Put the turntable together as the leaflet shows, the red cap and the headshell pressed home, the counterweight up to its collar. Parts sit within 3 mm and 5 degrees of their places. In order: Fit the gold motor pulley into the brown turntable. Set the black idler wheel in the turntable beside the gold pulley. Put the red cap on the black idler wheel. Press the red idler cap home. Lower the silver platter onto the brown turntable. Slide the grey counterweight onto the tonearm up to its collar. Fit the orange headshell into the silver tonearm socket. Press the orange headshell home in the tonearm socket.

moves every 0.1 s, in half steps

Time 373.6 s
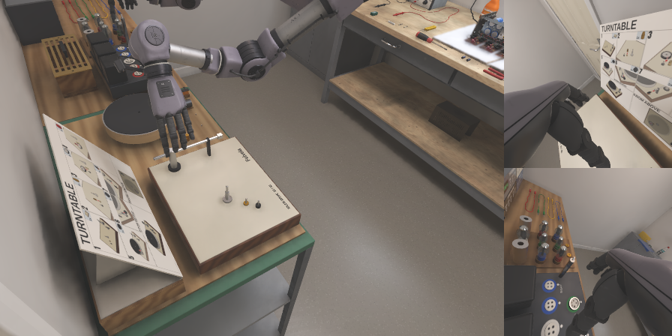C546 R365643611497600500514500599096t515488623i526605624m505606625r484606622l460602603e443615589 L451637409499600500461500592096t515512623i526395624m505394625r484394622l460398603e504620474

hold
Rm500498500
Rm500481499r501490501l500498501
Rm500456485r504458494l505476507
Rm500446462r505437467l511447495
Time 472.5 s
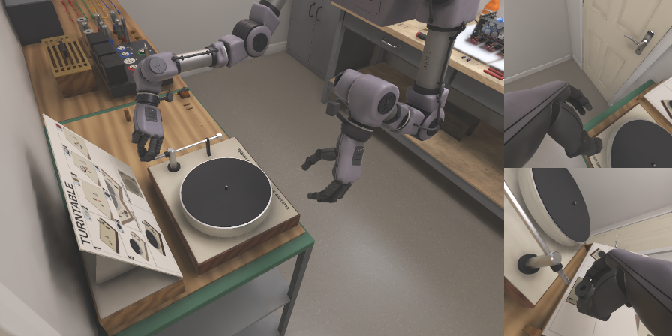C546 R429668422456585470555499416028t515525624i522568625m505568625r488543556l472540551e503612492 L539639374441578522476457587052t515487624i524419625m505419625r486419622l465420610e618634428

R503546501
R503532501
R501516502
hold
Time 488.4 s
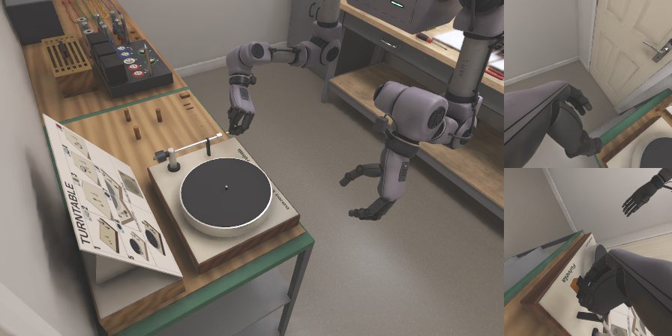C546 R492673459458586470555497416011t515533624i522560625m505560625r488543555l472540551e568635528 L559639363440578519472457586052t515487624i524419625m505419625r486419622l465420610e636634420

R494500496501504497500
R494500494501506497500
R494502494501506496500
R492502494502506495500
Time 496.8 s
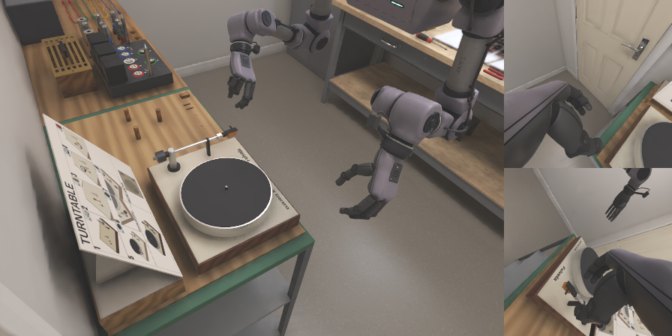C546 R493652471461588474549497413050t515515624i523579625m505580625r489540566l473538559e561632545 L557642367442579521489468594052t515487624i524419625m505419625r486419622l465419610e638634430

L486520522479530505500
L486522522479532505500
L486520522480532505500
L486520522480530505500
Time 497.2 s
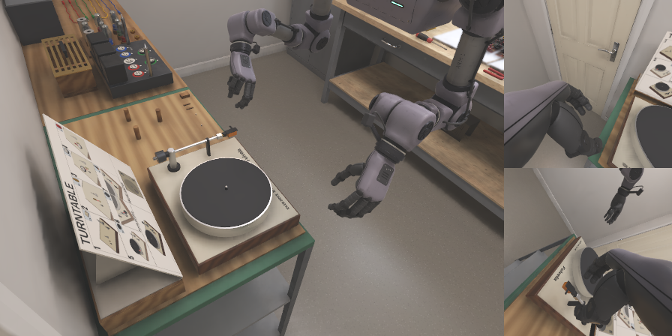C546 R493652471461588474549497413050t515515624i523579625m505580625r489540566l473538559e561632545 L554647372445581522516485597052t515487624i524419625m505419625r486419622l465419610e641632439

L486520522480530505500
L486520522479532505500
L488520521479532507500
L486522522481532506500
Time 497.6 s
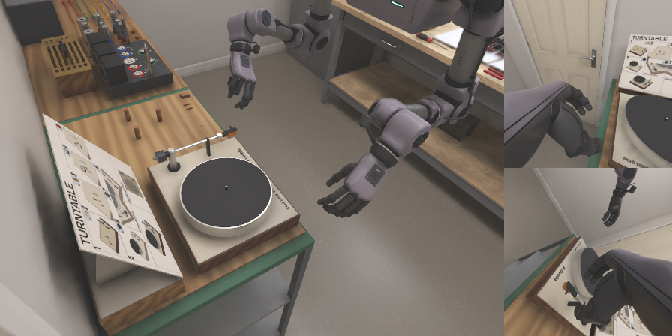C546 R493652471461588474549497413050t515515624i523579625m505580625r489540566l473538559e561632545 L551652377447582522539500592052t515487624i524419625m505419625r486419622l465419610e644631444

L486522522480532505500
L486520522479532505500
L489520523479530505500
L488520521480530505500
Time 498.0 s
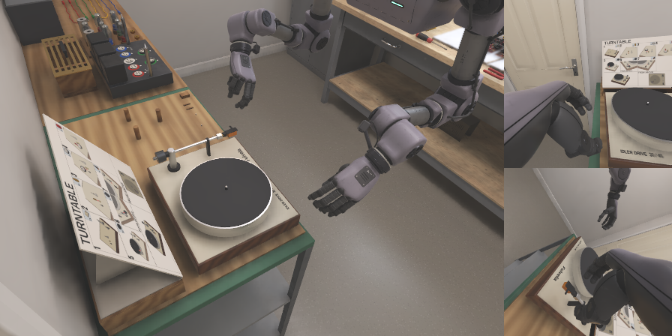C546 R493652471461588474549497413050t515515624i523579625m505580625r489540566l473538559e561632545 L548656381449584521557514581052t515487624i524419625m505419625r486419622l465419610e647630445

L486518522480532505500
L486520522480532505500
L486520522480530505500
L486520522479532505500
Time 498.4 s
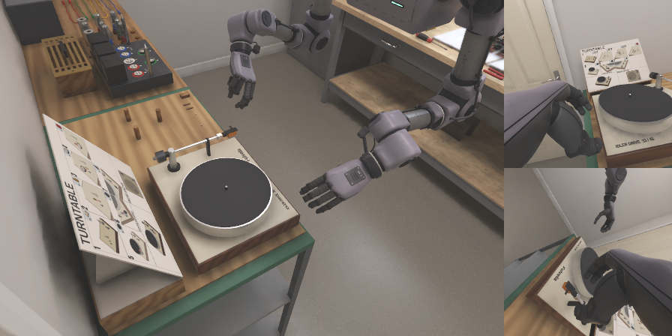C546 R493652471461588474549497413050t515515624i523579625m505580625r489540566l473538559e561632545 L545660385451585520573527563052t515487624i524419625m505419625r486419622l465419610e648630444

L488520521479532505500
L488520521480532505500
L486522522480532505500
L486522522480532505500
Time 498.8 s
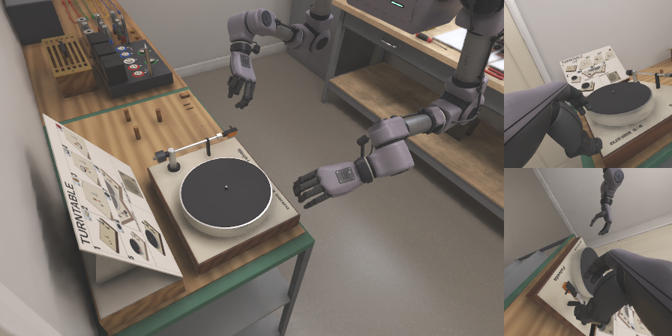C546 R493652471461588474549497413050t515515624i523579625m505580625r489540566l473538559e561632545 L542665391453587517585539536052t515487624i524419625m505419625r486419622l465419610e649630440

L486522522480532503500
L486524522480532503500
L486524522480530505500
L488524519480528505500
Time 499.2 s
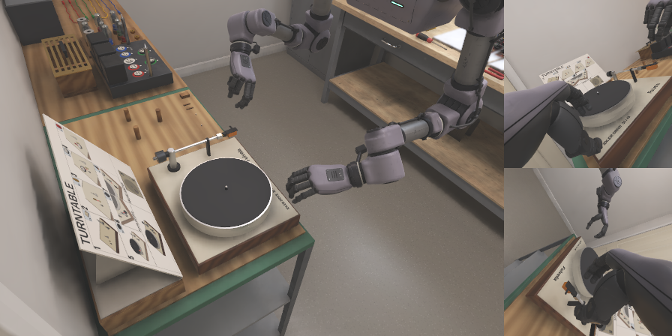C546 R493652471461588474549497413050t515515624i523579625m505580625r489540566l473538559e561632545 L539670395454588515589545510052t515487624i524419625m505419625r486419622l465419610e646631437

L489524518482528504500
L491522516484524503500
L492522513486520503500
L494524513491518503500
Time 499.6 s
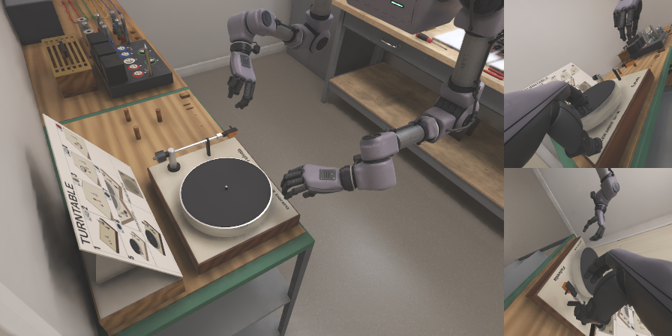C546 R493652471461588474549497413050t515515624i523579625m505580625r489540566l473538559e561632545 L537675399454588512587547488052t515487624i524419625m505419625r486419622l465419610e643632436

L493526511492516503500
L498524505494510500500
L499526503
L500536500
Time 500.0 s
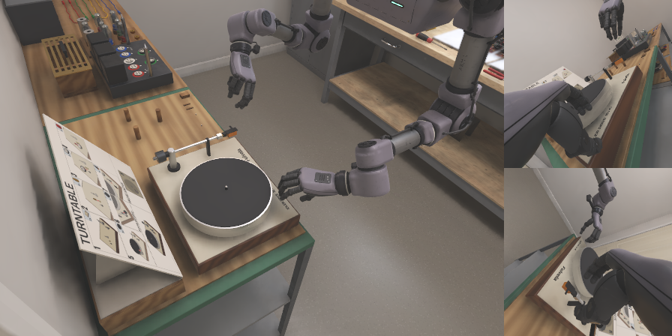C546 R493652471461588474549497413050t515515624i523579625m505580625r489540566l473538559e561632545 L536680400455588512586547479052t515487624i524419625m505419625r486419622l465419610e641633434

L500546500
L500544500
L500534500
L500526500
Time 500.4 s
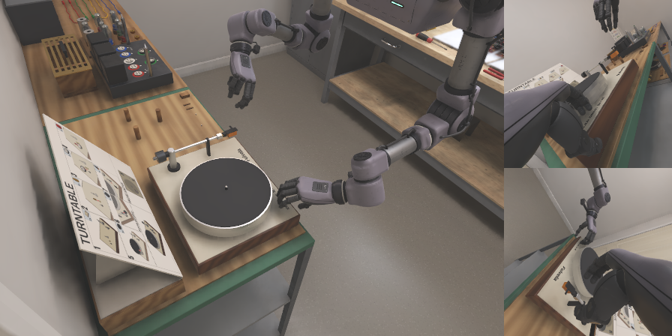C546 R493652471461588474549497413050t515515624i523579625m505580625r489540566l473538559e561632545 L536689400455588512586547479052t515487624i524419625m505419625r486419622l465419610e640633433

L501522502
L500520500
L500516500m500500501
L502516499
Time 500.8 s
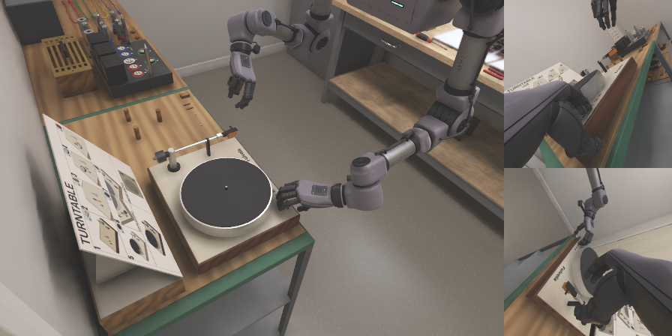C546 R493652471461588474549497413050t515515624i523579625m505580625r489540566l473538559e561632545 L536692400453588512585548479053t515487624i524419625m505419623r486419622l465419610e639633432

hold
Lm500501503
hold
R500500500t500502500i500498500m500498500 Lm500502503
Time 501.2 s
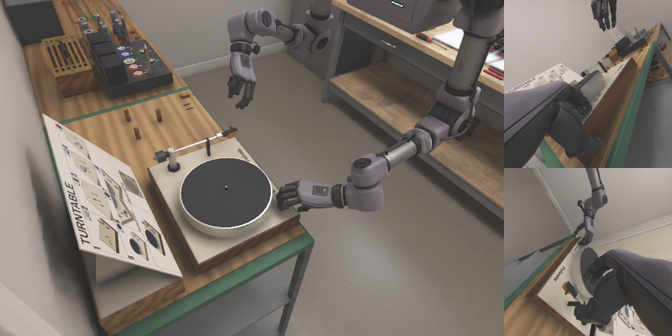C546 R493652471461588474549497413050t515515624i523579625m505580625r489540566l473538559e561632545 L536692400452587512585549479054t515487624i524419625m505418624r486419622l465419610e640633431

R503508501t500505500i500495500m500495500 Li500501501m500502503
R506518500m500495500
R510528499t500504500i500495500m500495500 Li500501500m500502503
R513536500t500504500i500495500m500495500 Lm500503503
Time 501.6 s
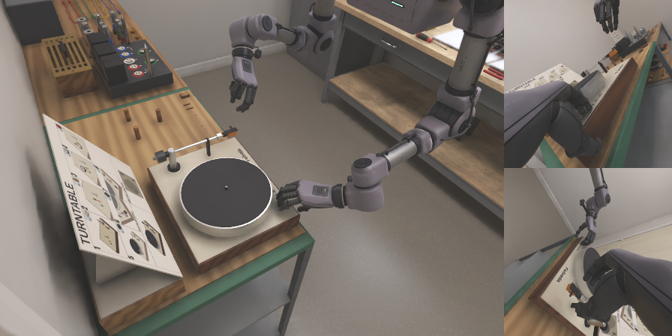C546 R494656471461588474549496413040t515519624i523574625m505574625r489540566l473538559e564632544 L536692400452587512584549479053t515487624i524419626m505418625r486419622l465419610e640633431

R515538501 Li500501500
R515540499i500499500 Li500501500
R512540498t501510498i500495499m500495498r500500498l500500499 Lm500503502
R510540499t500501500i500499500m500499500r500500501l500499500
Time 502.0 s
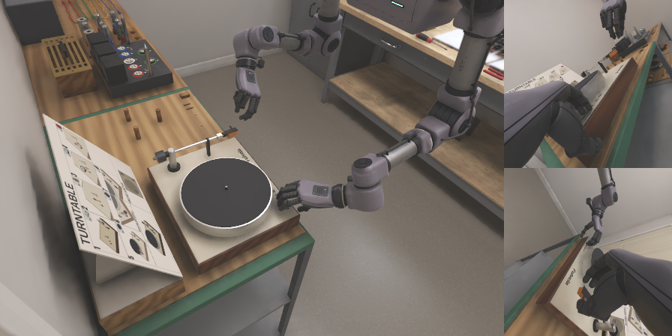C546 R497665470461588474549496413030t515524624i523570625m505569625r489540565l473538559e570632541 L536692400452587512584549479053t515487624i524420626m505418626r486419622l465419610e640633431

R505542496t501504500i500497500m500498500r500501500 Lm500504502
R496542493t500496501i500502501m500502501r500500501l500500501 Li500499500
R487532492
R482520489i500502500
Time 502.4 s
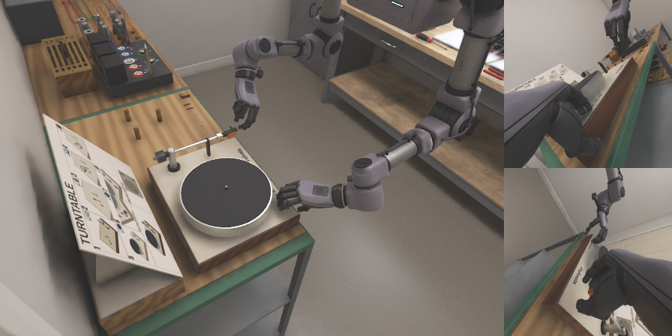C546 R496674469461588474549497413031t515524624i523570626m505570625r489540566l473538560e572633539 L536692400452587512584549479053t515487624i524419626m505418626r486419622l465419610e640633431

R480508490m500501500
R480502490 Lm500504501
R480496492
R478494491 Lm500505501
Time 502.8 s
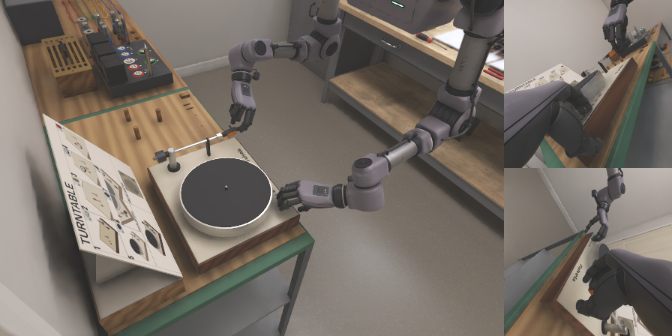C546 R494675467461589474549496413031t515523624i523570625m505568624r489540566l473538560e568634536 L537692400452587511584549479054t515487624i524419626m505417626r486419622l465419610e640633431

R473492488m500503501 Li500501500
R470490485m500504502 Lm500506501
R464488483 Lm500507501
R462486481m500505504 Lm500508500
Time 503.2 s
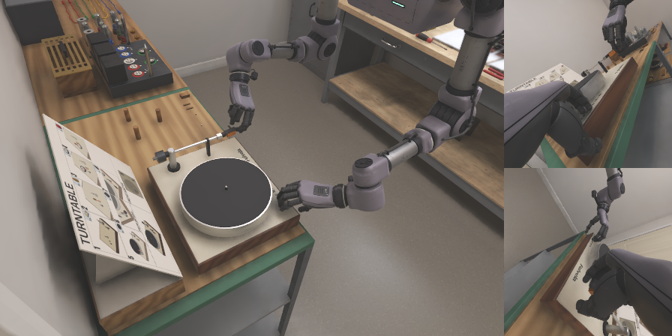C546 R493675467463590475551497414031t515523624i523570625m505567623r489540566l473538560e566634535 L537692400452587511585549479055t515487624i524419626m505416626r486419622l465419610e640633431

R462484481m500506504 Lm500509500
Rm500507504 Lm500510500
R470488485m500508504 Lm500511499
R477492489m500508505 Lm500512499
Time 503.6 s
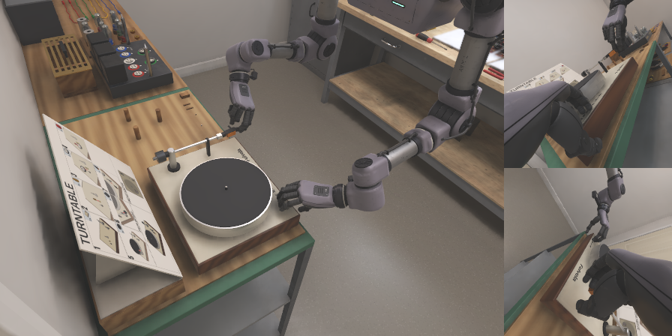C546 R493675467463590475551497414031t515523624i523570625m505568624r489540566l473538560e566634535 L537692400452587511585549480054t515487624i524419626m505416626r486419622l465419610e639633431

R488496496m500509505
R498498501 Lm500511499
R510500505 Lm500511500
R518498511t500499500i500501500m500506501
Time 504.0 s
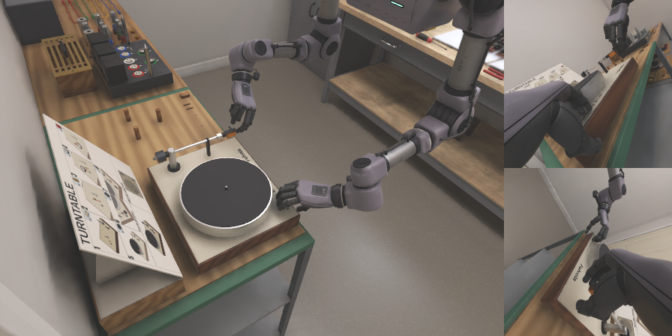C546 R494675468461588474550497413034t515523624i523570625m505574628r489540566l473538560e569634537 L536692400452587512584549479052t515487624i524419626m505419624r486419622l465419610e639633432

R517484513t500495500i500505500m500507500
R508466510t500492500i501508500m500504498
R494444508t500493500i501507500m500502497
R486428507m500500498
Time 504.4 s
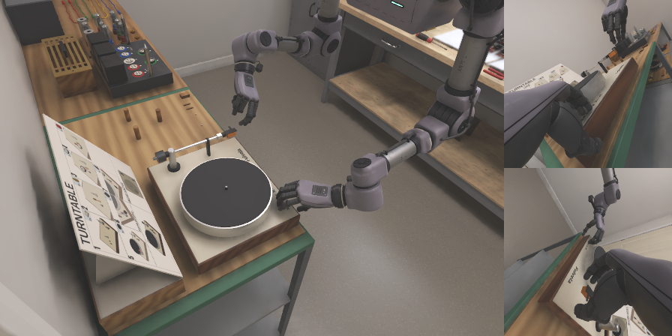C546 R495666470460588474549497413048t515516624i523578625m505580626r489540566l473538560e570633540 L536692400452587512584549479052t515487624i524419626m505419625r486419622l465419610e639633431

R483424506t500498500 Lm500509501
R484432503
R488452502
R494472502
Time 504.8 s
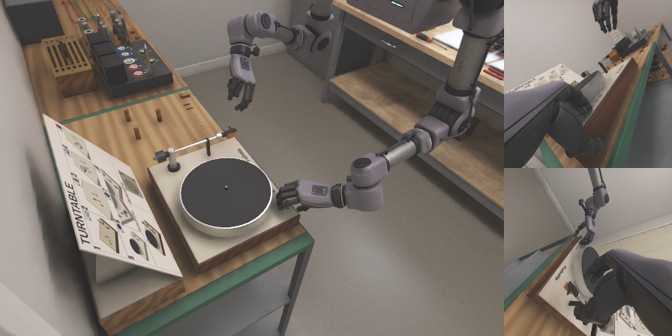C546 R492653471460588475549497413050t515515624i523579625m505580625r489540566l473538560e562632544 L536692400452587512584549479052t515487624i524420626m505420625r486419622l465419610e640633431

R498486501
Lm500508501
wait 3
Lm500508501
R499500503
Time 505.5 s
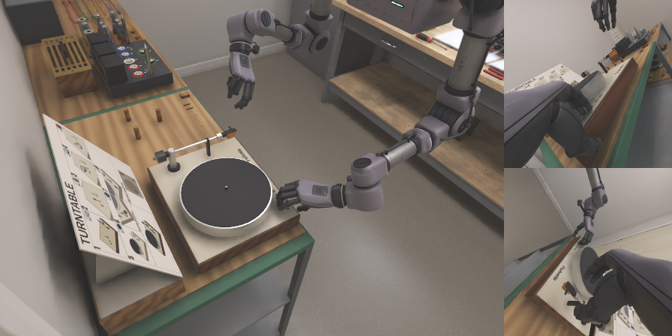C546 R492652471461588474549497413050t515515624i523579625m505580625r489540566l473538560e561632545 L536692400452587512584549479052t515487624i524420626m505420625r486419622l465419610e640633431

Lm500507501
hold
hold
L503508501
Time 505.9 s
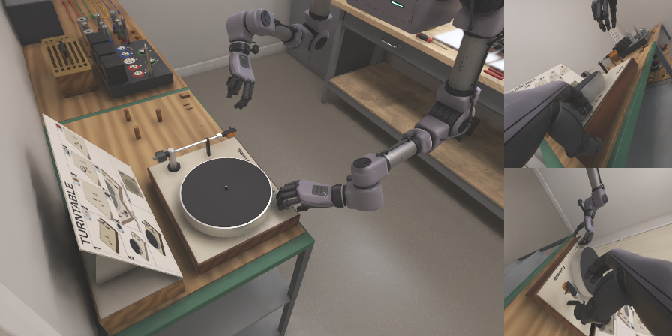C546 R492652471461588474549497413050t515515624i523579625m505580625r489540566l473538560e560632545 L536692400452587512584549479052t515487624i524420626m505419625r486419622l465419610e640633431

L503496501m500507500
L503482501
L504466499m500505499
L511448494m500496500
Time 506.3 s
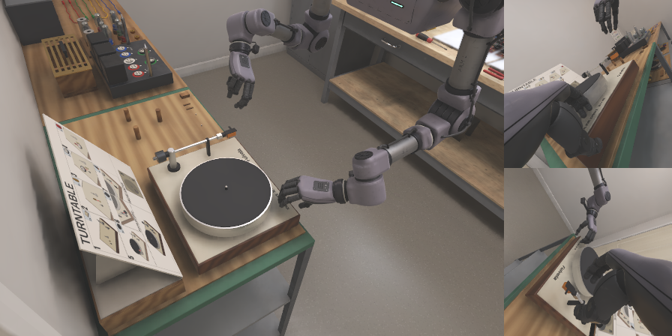C546 R492652471461588474549497413050t515515624i523579625m505580625r489540566l473538560e560632546 L537687400454588512586547479049t515487624i524420626m505426626r486419622l465419610e640633433

R500502500 L522436490m500494500
L533420486m500494500
L537410485
L533416486
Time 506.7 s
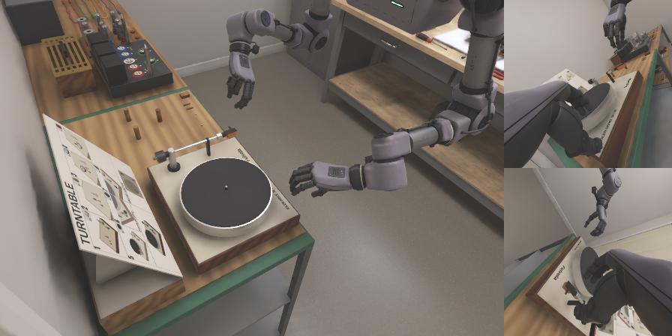C546 R492652471461588474549496413050t515515624i523579625m505580625r489540566l473538560e560632546 L544669397455588511586547479052t515487624i524420626m505419626r486419622l465419610e651630430

L530426488
R500500500 L520448491
L513470495
L504488499
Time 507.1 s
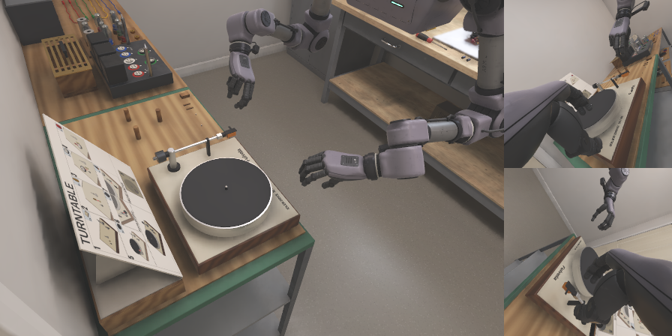C546 R492652471461588474549497413050t515515624i523579625m505580625r489540566l473538560e560632546 L548659396455588511586547479052t515487624i524420626m505419626r486419622l465419610e659626423

L502496499
hold
hold
hold
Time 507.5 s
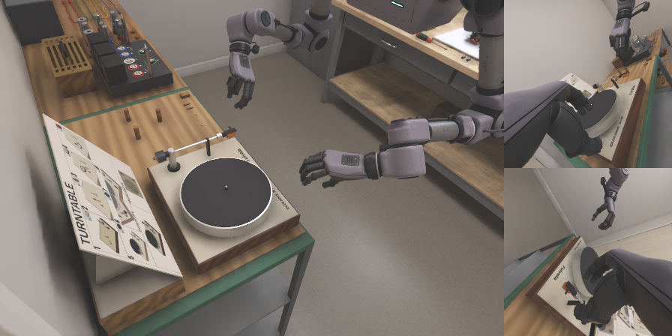C546 R492652471461588474549497413050t515515624i523579625m505580625r489540566l473538560e560632545 L548659395455588512586547479052t515487624i524420626m505419626r486419622l465419610e660626423

hold
hold
hold
hold
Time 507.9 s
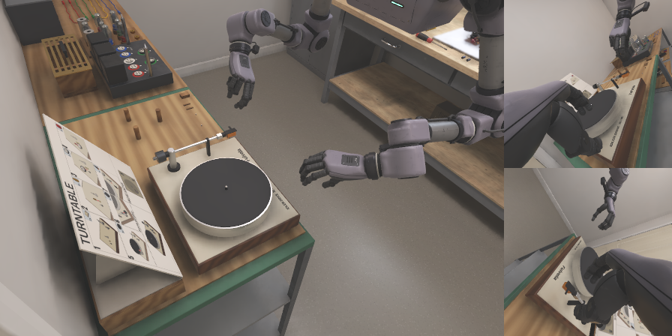C546 R492652471461588474549497413050t515515624i523579625m505580625r489540566l473538560e560632545 L548659395455588512586547479052t515487624i524420626m505419626r486419622l465419610e660626423

hold
hold
hold
hold
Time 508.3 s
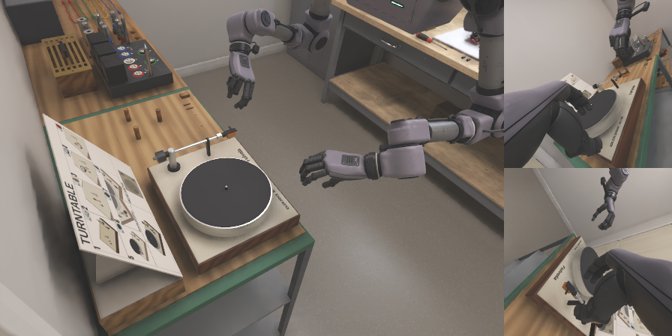C546 R492652471461588474549497413050t515515624i523579625m505580625r489540566l473538560e560632545 L548659395455588512586547479052t515487624i524420626m505419626r486419622l465419610e660626423

done
